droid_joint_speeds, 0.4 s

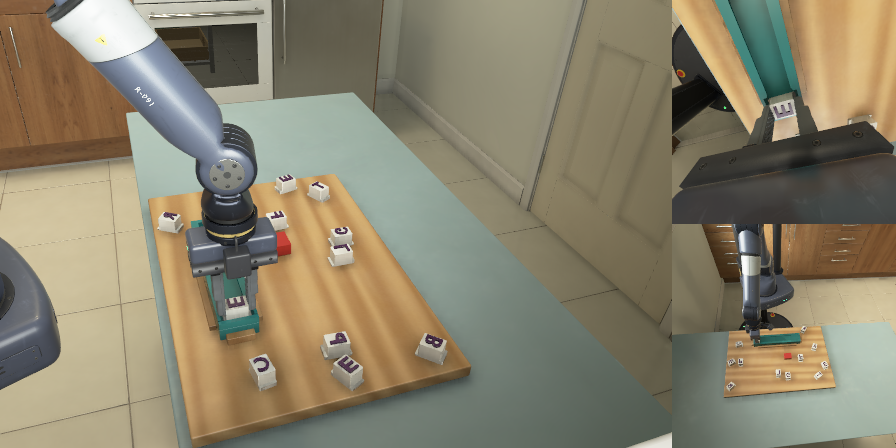R joints 33 36 108 0 35 -99, 366 -196 67, 0 0 -100, 92 -40 0, 31. Torso joints 515. Base. Camera 25 -729 623, 59 59 -56, 73 -68 5

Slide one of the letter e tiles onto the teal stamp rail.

[-0.10, -0.01, 0.02, 0.00, -0.01, 0.10, 0.80, -0.001, 0.000, 0.000, 0.000]
